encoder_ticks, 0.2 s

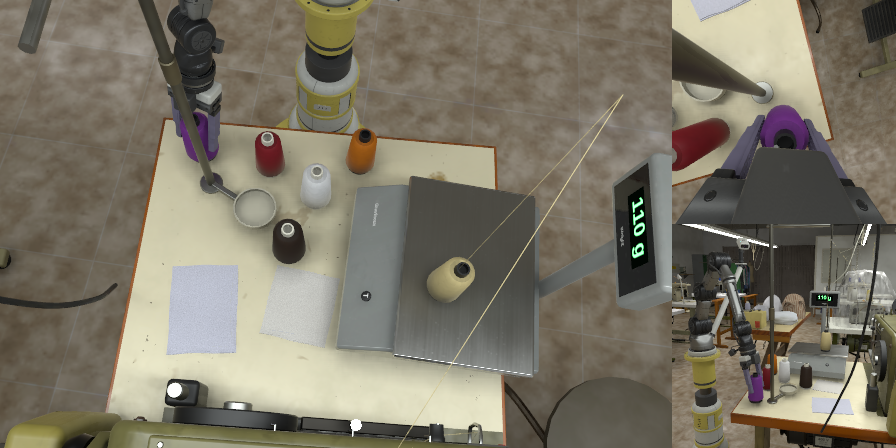R joints 30 23 15 117 17 10 -29, 369 -199 73, 25 -8 -97, -30 -95 0, 56. Camera 848 73 1013, -35 0 -94, -14 99 5
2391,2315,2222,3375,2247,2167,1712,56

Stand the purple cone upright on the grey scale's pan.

2391,2294,2194,3384,2198,2205,1762,46
